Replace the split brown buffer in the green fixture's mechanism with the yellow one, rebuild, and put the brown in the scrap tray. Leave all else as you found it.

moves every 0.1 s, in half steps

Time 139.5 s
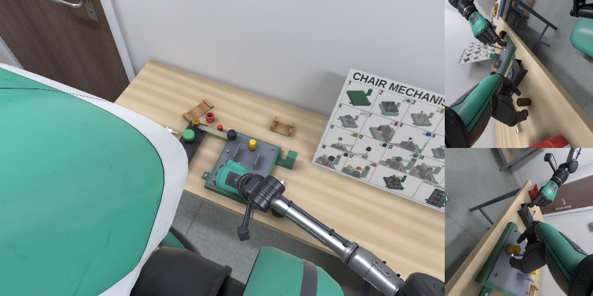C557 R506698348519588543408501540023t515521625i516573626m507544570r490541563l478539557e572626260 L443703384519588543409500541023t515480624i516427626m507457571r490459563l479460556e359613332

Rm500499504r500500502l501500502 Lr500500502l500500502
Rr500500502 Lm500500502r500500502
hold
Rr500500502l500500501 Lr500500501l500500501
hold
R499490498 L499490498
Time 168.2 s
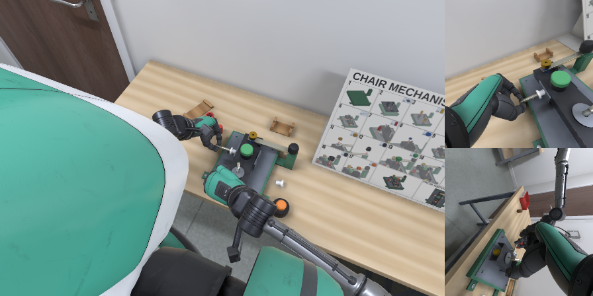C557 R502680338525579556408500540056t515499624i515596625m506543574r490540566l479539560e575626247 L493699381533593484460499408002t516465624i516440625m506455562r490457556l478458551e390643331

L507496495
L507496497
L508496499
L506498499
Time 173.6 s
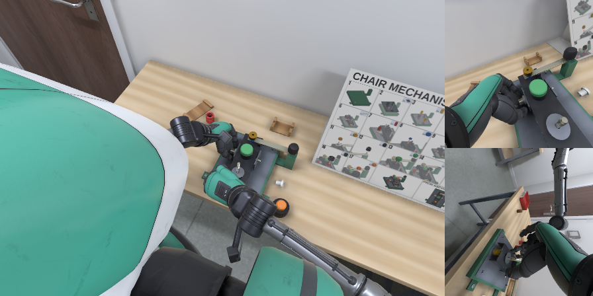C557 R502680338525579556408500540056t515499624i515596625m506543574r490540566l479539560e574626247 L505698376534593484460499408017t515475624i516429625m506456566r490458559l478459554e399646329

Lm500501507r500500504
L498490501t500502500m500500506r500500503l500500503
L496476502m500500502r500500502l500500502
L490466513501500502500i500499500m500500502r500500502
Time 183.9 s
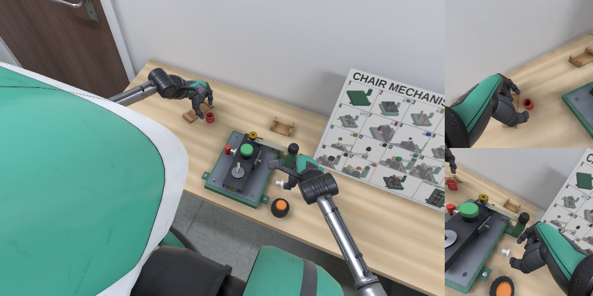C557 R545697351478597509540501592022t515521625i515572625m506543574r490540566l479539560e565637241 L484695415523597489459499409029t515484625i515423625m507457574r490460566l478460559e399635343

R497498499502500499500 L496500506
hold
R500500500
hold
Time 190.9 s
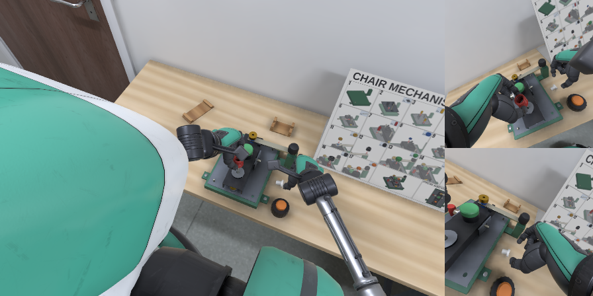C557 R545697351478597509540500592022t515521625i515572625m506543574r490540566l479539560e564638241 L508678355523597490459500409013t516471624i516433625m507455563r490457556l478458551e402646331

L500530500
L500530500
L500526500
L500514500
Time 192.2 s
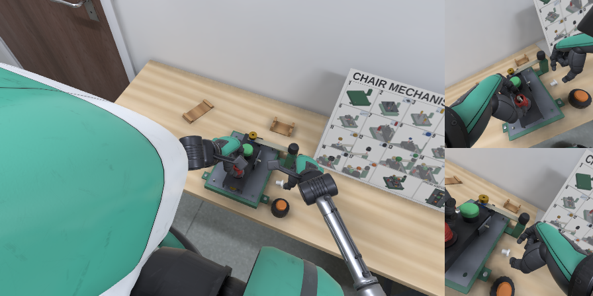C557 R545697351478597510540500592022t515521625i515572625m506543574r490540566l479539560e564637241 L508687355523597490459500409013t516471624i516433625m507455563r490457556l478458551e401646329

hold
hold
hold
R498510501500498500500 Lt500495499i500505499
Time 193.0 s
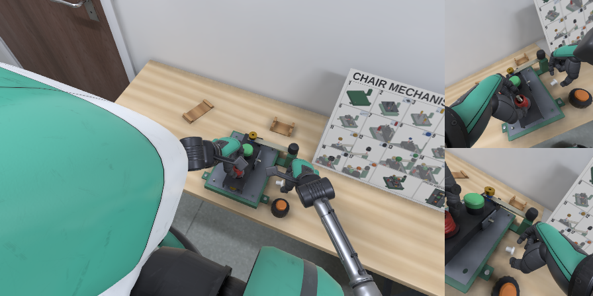C557 R543704352477597508533500594022t515521625i515572625m506543574r490540566l479539560e563639243 L508688355523597490459500409016t516474624i515431625m507455563r490457556l478458551e401647329

R492526501 L499496498t500502500i500497500
R496514500 L497482499t500509500i500492500m500501504r500501504l500501503
L495464502t500509500i500494500m500501506
L490446511498500501500i500496500m500500506r500503504l501502506
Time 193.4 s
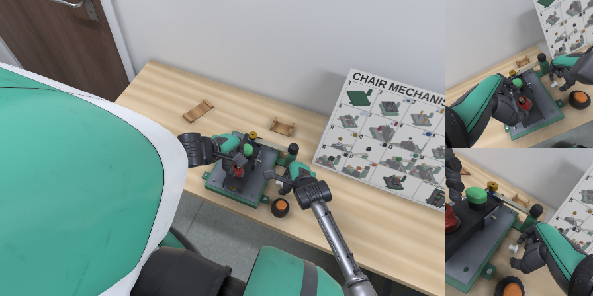C557 R543707352477597508533500594022t515521625i515572625m506543574r490540566l479539560e562640244 L507683356523597489459500409027t515482624i515424625m507456568r490458559l478459553e401646330

L486440524495500502500m499500506r500501505l500501504
L485450550485500506500m499501505r500501505l500500503
L489468575473500512500m500501504r500500504l500500502
L505490585456500519500
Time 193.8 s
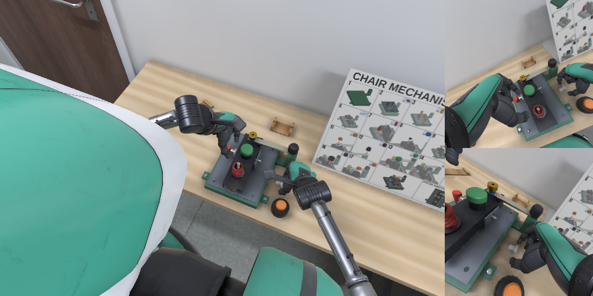C557 R543707352477597508533500594022t515521625i515572625m506543574r490540566l479539560e562640244 L504675367517596476460484410028t515483624i515423625m506457574r490460565l478460558e403642336

L525508581445500524500r500500502l500500501
L533514564451502522500r500500501l501500501
L528512544463502516500
L515506524480500509500
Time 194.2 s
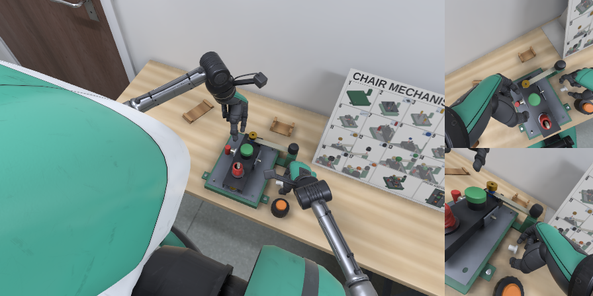C557 R543707352477597508533500594022t515521625i515572625m506543574r490540566l479539560e562640244 L510677378504584446464451421028t515483624i515423625m506457574r490460566l479461559e422634345

Ll500500501
hold
hold
hold
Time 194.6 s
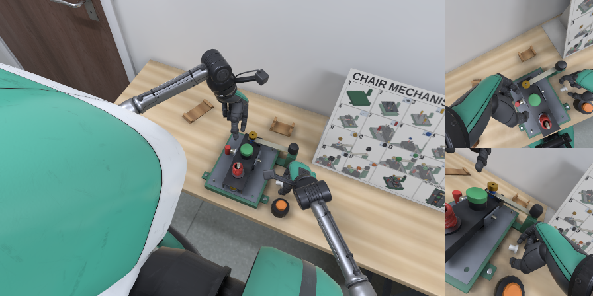C557 R543707352477597508533500594022t515521625i515572625m506543574r490540566l479539560e562640244 L510677378504584445464450421028t515483624i515423625m506457574r490460566l479461560e424633345

hold
R503500501
hold
hold
hold
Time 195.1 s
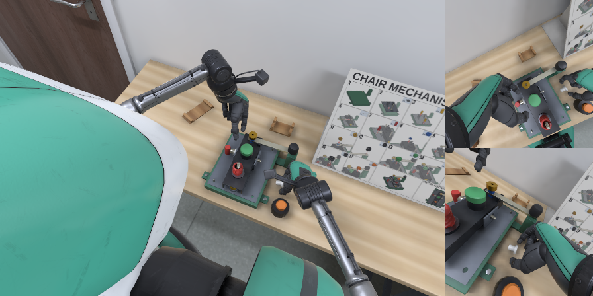C557 R543707352477597508533500594022t515521625i515572625m506543574r490540566l479539560e562640244 L510677378504584445465450421028t515483624i515423625m506457574r490460566l479461560e424633345

R499498503
hold
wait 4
R498498501
hold
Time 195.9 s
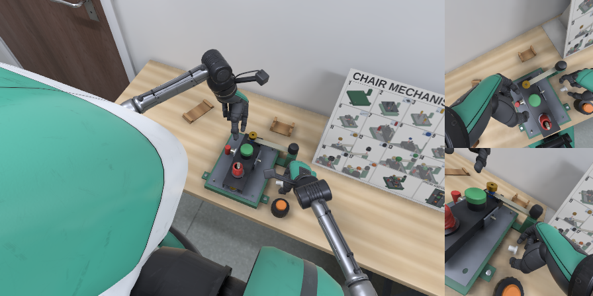C557 R543707352477597508533500594022t515521625i515572625m506543574r490540566l479539560e562640244 L510677378504584445465450421028t515483624i515423625m506457574r490460566l479461560e424633345

hold
R499500498
hold
Rt500504500i500497500
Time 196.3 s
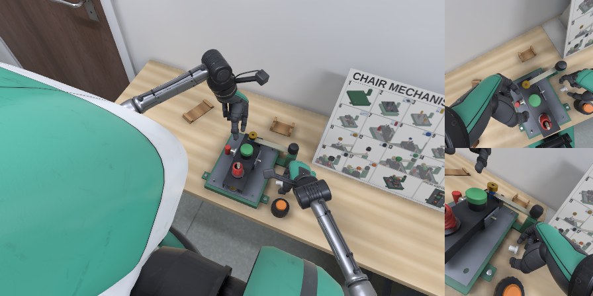C557 R543707352477597508533500594022t515521625i515572625m506543574r490540566l479539560e562640244 L510677378504584445465450421028t515483624i515423625m506457574r490460566l479461560e424633345

Rt500506500i500495500
Rt500506500
Rt500505500i500495500
Rt500505500i500495500
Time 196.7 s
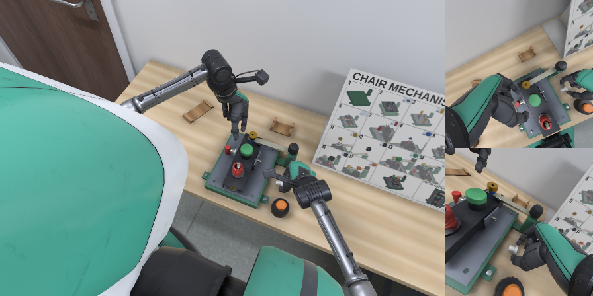C557 R543707352477597508533500594012t515528625i515567625m506543574r490540566l479539560e562640244 L510677378504584445465450421028t515483624i515423625m506457574r490460566l479461560e424633345

Rt500505500i500495500
Rt500505500i500495500
Rt500503500
Rt500504499i500495499m500500499l500500499
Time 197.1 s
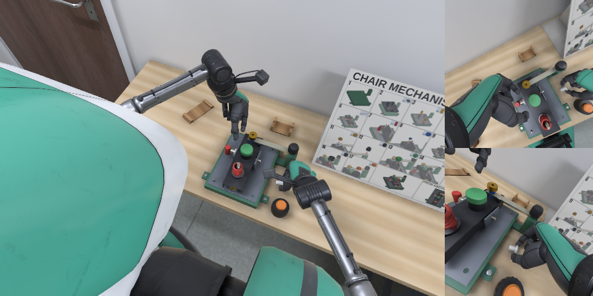C557 R543707352477597508533500594008t515531625i515563626m506543574r490540566l479539560e562640244 L510677378504584445465450421028t515483624i515423625m506457574r490460566l479461560e424633345

Rt500508497i501492497m500500497r500500498l500500498
Rt501512496i502489496r500500497l501500497
Rm500500497r500500497
Rt501513497i502489497m500500497r500500497l501500497
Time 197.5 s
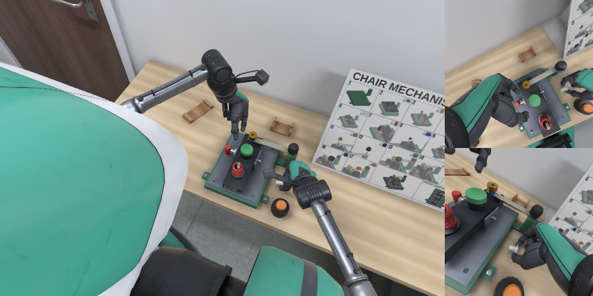C557 R543707352477597508533500594006t515532624i516562625m506543571r490540563l479539557e562640244 L510677378504584445465450421028t515483624i515423625m506457574r490460566l479461560e424633345

Rm500500497r500500497
Rm500500497r500500497l500500498
R500496500t501511496m500500497r500500497l500500498
R500484500
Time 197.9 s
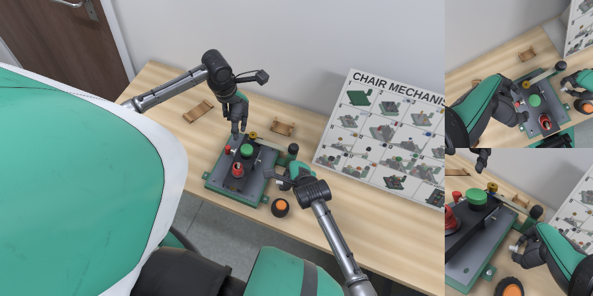C557 R543706352477597508533500594006t515533624i516563625m507544567r490540559l479539554e562640244 L510677378504584445465450421028t515483624i515423625m506457574r490460566l479461560e424633345

R499472503i501488496m500500497r500501497l500501498
R494464507507500501500
R489464514519502503500e504496485
R482480519536502506500m500501498r499501499l500501499e486512473
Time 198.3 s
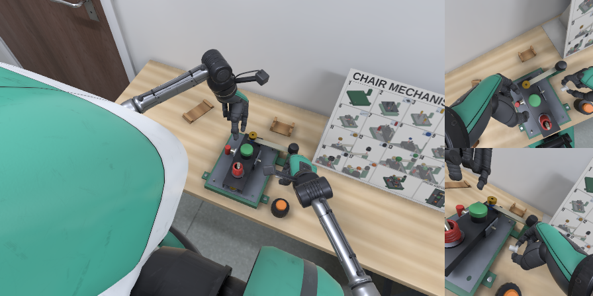C557 R541699355476596517534492594006t515532624i515562625m507544565r490541557l479540552e563639242 L510677378504584445465450421028t515483624i515423625m506457574r490460566l479461560e424633345

R476494526549504507500
R474504525550504509500
R475506522543504507500i502489497r500502499l500501499
R475504518528502503500
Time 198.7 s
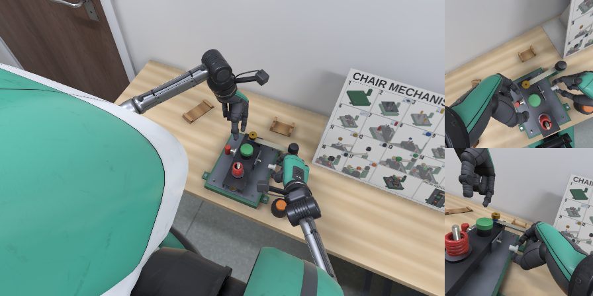C557 R536699361472584546537465586007t515532624i515562625m507545563r490542556l478542551e552647237 L510677378504584445465450421028t515483624i515423625m506457574r490460566l479461560e424633345

R476502515
R484500509
hold
hold
hold
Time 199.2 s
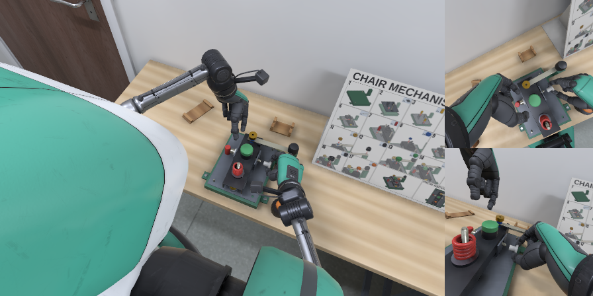C557 R533700363472583548537463585007t515532624i516563625m507545563r490543556l478542551e547649237 L510677378504584445465450421028t515483624i515423625m506457574r490460566l479461560e424633345

hold
R495502504502504504500
R492502506503508507500
R491502504
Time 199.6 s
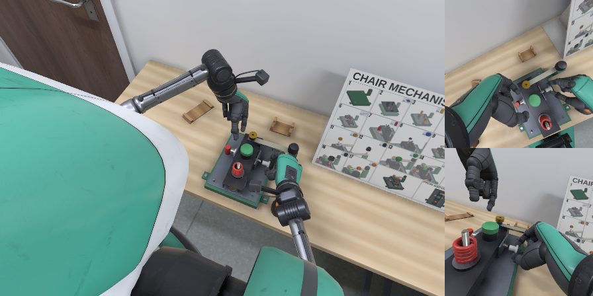C557 R532700364471581550541463583007t515532624i516563625m507545563r490543556l478542551e544651237 L510677378504584445465450421028t515483624i515423625m506457574r490460566l479461560e424633345

R496500502501504502500
hold
R500500500
hold
Rt502511497
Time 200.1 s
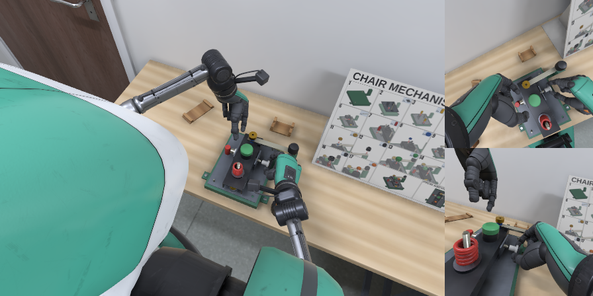C557 R532700364472581551542463583007t515532624i516563625m507545563r490543556l478542551e542652237 L510677378504584445465450421028t515483624i515423625m506457574r490460566l479461560e424633345

hold
hold
R498500501
R496500502
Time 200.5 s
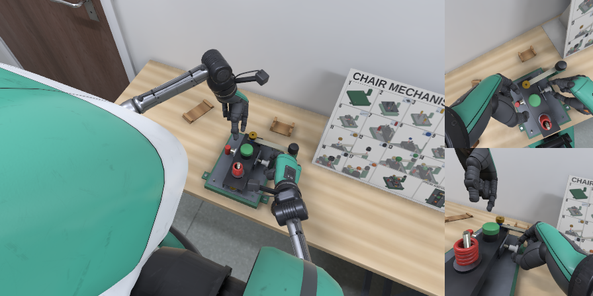C557 R532700364472581551542463583007t516532624i516562625m507545563r490543556l478542551e542652237 L510677378504584445465450421028t515483624i515423625m506457574r490460566l479461560e424633345

R495498502
R495498502
R495500502
R496500502
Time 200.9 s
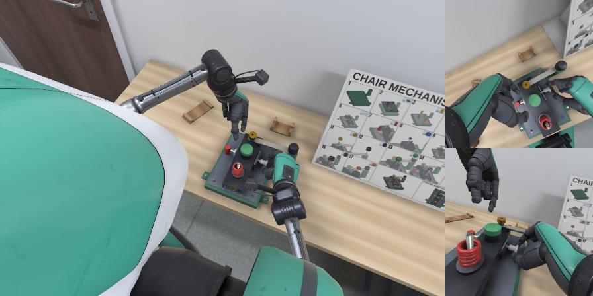C557 R530700365472581551542463583007t516532624i516562625m507545563r490543556l478542551e542652237 L510677378504584445465450421028t515483624i515423625m506457574r490460566l479461560e424633345

R496500502
R496500502
R494498501
R494494501
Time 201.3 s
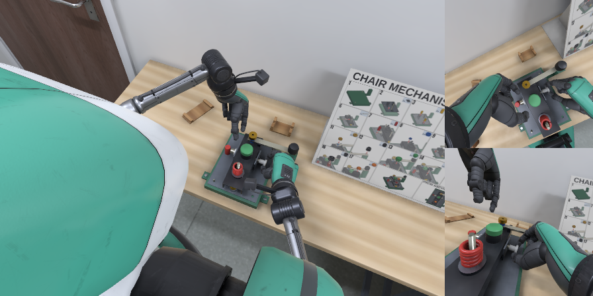C557 R530700365472581551542463583007t516532624i516562625m507545563r490543556l478542551e541653238 L510677378504584445465450421028t515483624i515423625m506457574r490460566l479461560e424633345

R496492500
R498494501
R498496501
hold
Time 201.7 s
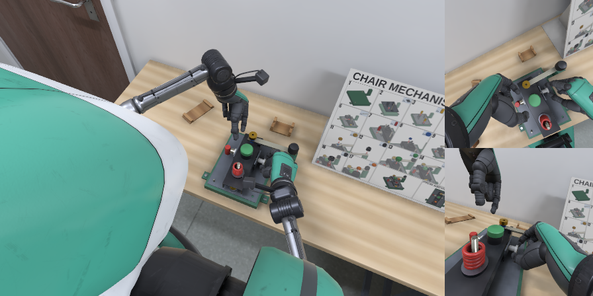C557 R529699365472581551542463583007t516532624i516562625m507545563r490543556l478542551e541653237 L510677378504584445465450421028t515483624i515423625m506457574r490460566l479461560e424633345

R500498500
hold
hold
hold
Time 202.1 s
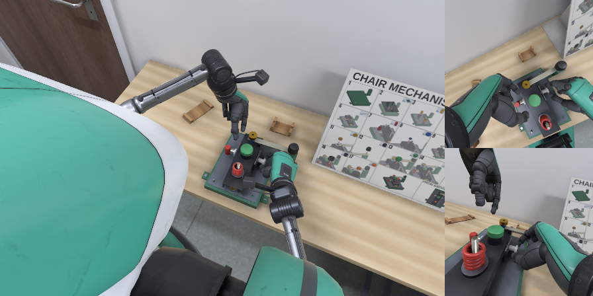C557 R529699365472581551542463583007t516532624i516562625m507545563r490543556l478542551e541653237 L510677378504584445465450421028t515483624i515423625m506457574r490460566l479461560e424633345

hold
R500498500
R497498499
hold
hold
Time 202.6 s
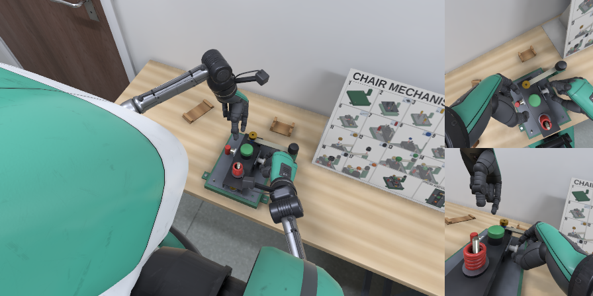C557 R529698365472581551542463583007t516532624i516562625m507545563r490543556l478542551e540653237 L510677378504584445465450421028t515483624i515423625m506457574r490460566l479461560e424633345

R498498501
hold
R497498499
R497498499
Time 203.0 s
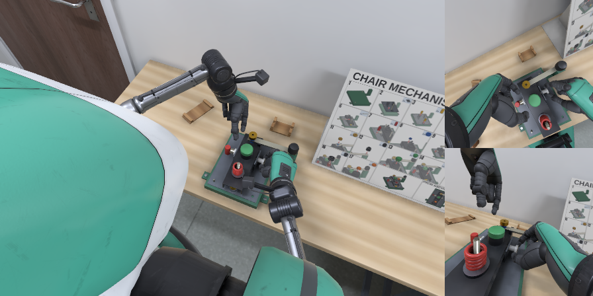C557 R528698365472581551542463583007t516532624i516562625m507545563r490543556l478542551e540653237 L510677378504584445465450421028t515483624i515423625m506457574r490460566l479461560e424633345

hold
R498500501
hold
R499500503
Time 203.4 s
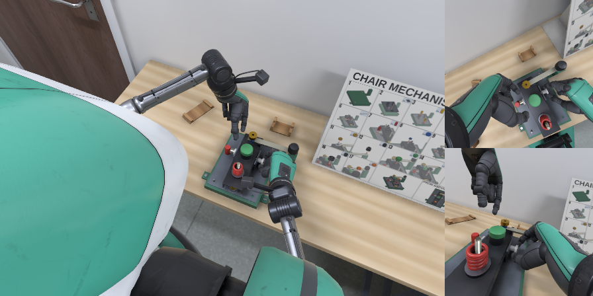C557 R528698365472581551542463583007t516532624i516562625m507545563r490543556l478542551e540653237 L510677378504584445465450421028t515483624i515423625m506457574r490460566l479461560e424633345

R499502503
hold
R498502501
hold
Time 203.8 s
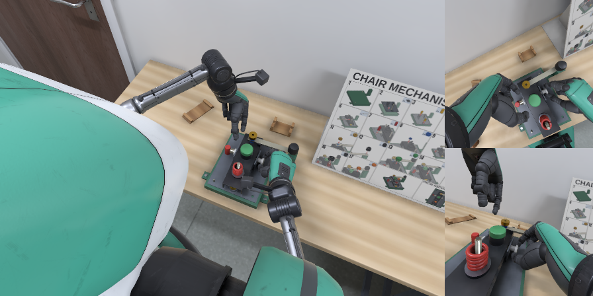C557 R528699366472581551542463583007t516532624i516562625m507545563r490543556l478542551e540653238 L510677378504584445465450421028t515483624i515423625m506457574r490460566l479461560e424633345

R498500501
R498500501
R497500499
R497500499
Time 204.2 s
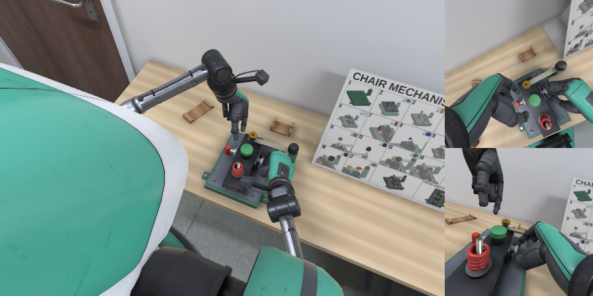C557 R527699366472581551542463583007t516532624i516562625m507545563r490543556l478542551e539653238 L510677378504584445465450421028t515483624i515423625m506457574r490460566l479461560e424633345

R498500501
R499500503
R496498502
hold
